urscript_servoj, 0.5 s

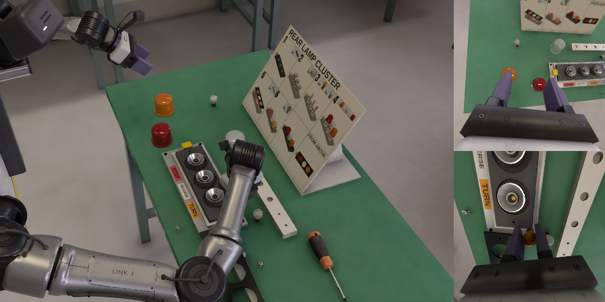R joints 68 26 -65 84 -103 95 -50, 584 -103 903, -4 20 -98, 98 22 0, 22. L joints 59 73 -46 129 -117 70 41, 497 329 1062, 70 -16 -69, -22 -97 0, 58. Torso joints 279. Base. Camera 169 -932 1979, 30 65 -70, 91 -41 1
servoj([1.1788, 0.4458, -1.1272, 1.4645, -1.8007, 1.6504, -0.8704]) # right
rq_move(195) # right
servoj([1.0278, 1.2796, -0.8007, 2.2537, -2.0465, 1.2251, 0.7147]) # left
rq_move(99) # left
set_torso([0.279])
set_base([0.000, 0.000, 0.0000])

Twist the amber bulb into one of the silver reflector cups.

servoj([1.2016, 0.3530, -1.1737, 1.4869, -1.7467, 1.7211, -1.2299]) # right
rq_move(221) # right
servoj([1.0303, 1.2786, -0.7996, 2.2540, -2.0442, 1.2279, 0.7150]) # left
set_torso([0.278])
set_base([0.000, 0.000, 0.0001])
